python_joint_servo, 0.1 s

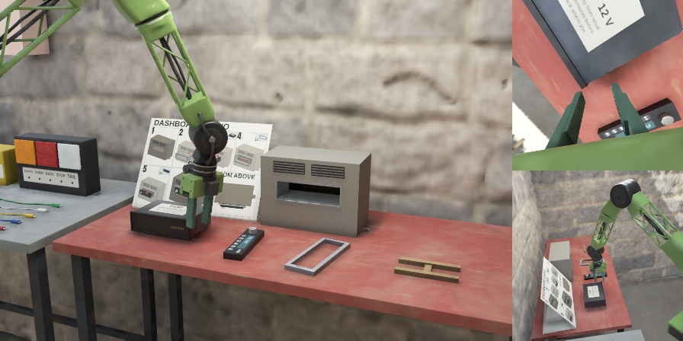R joints -15 46 110 8 31 -124, 763 206 52, -13 3 -99, 73 68 -8, 46. Torso joints 711. Base. Camera 728 -1175 550, 13 96 -25, 99 -14 -1
arm.servo_j([-0.263, 0.810, 1.913, 0.131, 0.544, -2.170])
arm.gripper.move(0.046)
torso.move(0.711)
base.move(0.000, 0.000, 0.000)

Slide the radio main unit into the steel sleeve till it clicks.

arm.servo_j([-0.231, 0.826, 1.844, 0.244, 0.711, -2.032])
arm.gripper.move(0.078)
